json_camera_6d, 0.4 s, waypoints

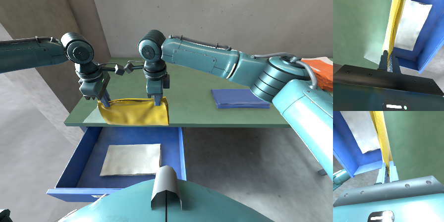R -34 -37 497, 0 62 79, 1 -79 62, 7. L -227 -33 498, 0 61 79, -1 79 -61, 7. Base. Head 0 45. Camera 1286, 0 -71 -71
{"right": {"position": [-0.034, -0.037, 0.497], "rotation": [-1.000, -0.008, 0.012, 0.013, -0.787, 0.617], "gripper": 0.007}, "left": {"position": [-0.227, -0.033, 0.498], "rotation": [1.000, 0.008, -0.003, -0.008, 0.791, -0.611], "gripper": 0.007}, "base": [0.000, 0.000, 0.000], "head": [-0.001, 0.787]}

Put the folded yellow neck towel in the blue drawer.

{"right": {"position": [-0.071, 0.029, 0.544], "rotation": [-1.000, -0.009, 0.013, 0.015, -0.794, 0.608], "gripper": 0.005}, "left": {"position": [-0.265, 0.034, 0.543], "rotation": [1.000, 0.009, 0.000, -0.007, 0.792, -0.610], "gripper": 0.004}, "base": [0.000, 0.000, 0.000], "head": [-0.001, 0.786]}
